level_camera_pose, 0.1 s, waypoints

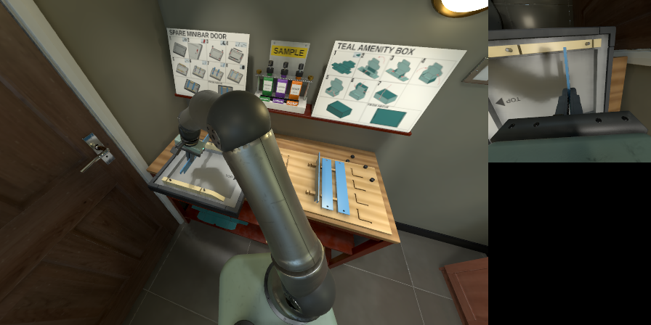R -243 545 495, -25 97 8, -92 -26 30, 3. Base. Camera 697, 0 75 66, 100 0 0
R439636374475597508408474530003 B500500500

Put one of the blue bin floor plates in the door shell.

R421640376476597508408475530000
